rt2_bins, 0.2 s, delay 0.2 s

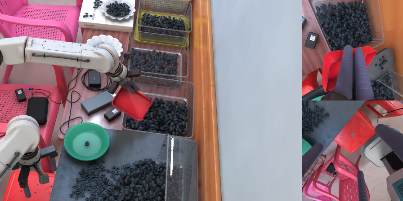R 592 9 173, 0 0 -100, 0 -100 0, 116. L 880 458 129, 49 20 -85, 87 -10 48, 9. Camera 871 -554 1327, 5 63 -78, 99 6 12

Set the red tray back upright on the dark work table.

0 128 128 128 128 128 128 0 127 107 117 106 123 146 240
